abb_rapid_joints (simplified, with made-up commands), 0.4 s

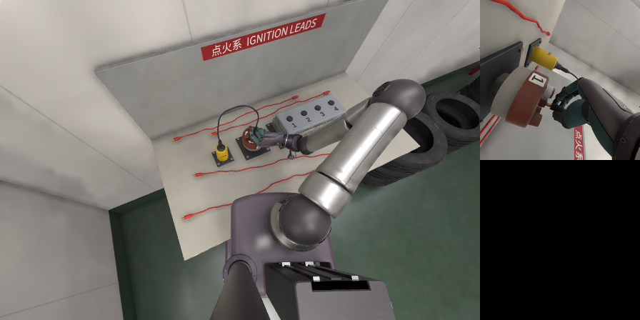R joints 42 70 20 109 -108 -68 -73, 484 74 139, 82 56 -16, -55 83 9, 9, tips 14 33 124, 24 58 126, 5 58 125, -10 43 56, -22 42 51. Torso joints 823. Base. Camera 3 151 837, 43 -1 -90, -2 -100 0
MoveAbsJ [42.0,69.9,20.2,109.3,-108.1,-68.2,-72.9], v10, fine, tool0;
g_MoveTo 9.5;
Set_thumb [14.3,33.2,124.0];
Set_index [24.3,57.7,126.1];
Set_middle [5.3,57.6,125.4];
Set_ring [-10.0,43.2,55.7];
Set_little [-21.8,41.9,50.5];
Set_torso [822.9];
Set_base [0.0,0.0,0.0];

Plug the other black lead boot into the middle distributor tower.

MoveAbsJ [42.7,68.4,21.2,110.4,-108.0,-66.9,-72.9], v30, fine, tool0;
g_MoveTo 0.0;
Set_thumb [23.0,57.5,114.8];
Set_index [21.5,44.6,121.1];
Set_middle [5.2,48.4,121.1];
Set_ring [-10.3,42.6,55.9];
Set_little [-21.4,41.9,50.5];
Set_torso [823.9];
Set_base [0.0,-0.1,0.0];
